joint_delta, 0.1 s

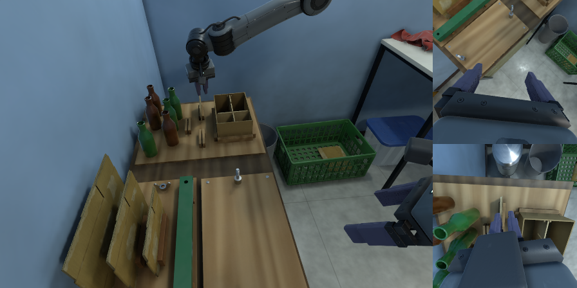R joints 3 13 20 69 20 -75 67, 367 -547 105, -10 -25 -96, -96 30 2, 16. L joints 44 47 -78 91 -43 -3 -148, 445 144 214, 10 -55 -83, -99 -10 -5, 94. Torso joints 726. Base. Camera 759 192 593, -37 -63 -68, -83 56 -7

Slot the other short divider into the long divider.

R530513497453540502540500 B500500500
